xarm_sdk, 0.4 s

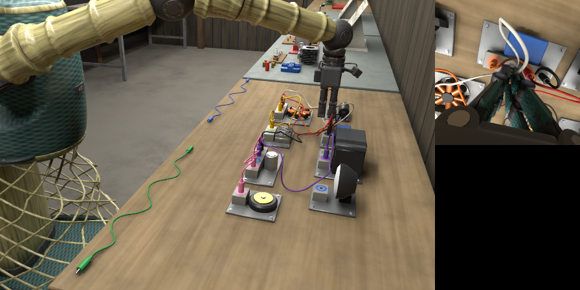R 986 -11 75, 1 -1 -100, -22 -98 1, 5. Base. Camera 755 -1140 501, -8 89 -44, 100 10 0
arm.set_servo_cartesian([986.4, -11.3, 75.0, 179.7, -0.4, -12.6])
arm.set_gripper_position(37)
base.move(0.0, 0.0, 0.0)

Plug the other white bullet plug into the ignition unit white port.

arm.set_servo_cartesian([986.0, -11.9, 78.5, 179.8, -0.1, -12.7])
arm.set_gripper_position(159)
base.move(-0.1, 0.0, 0.0)
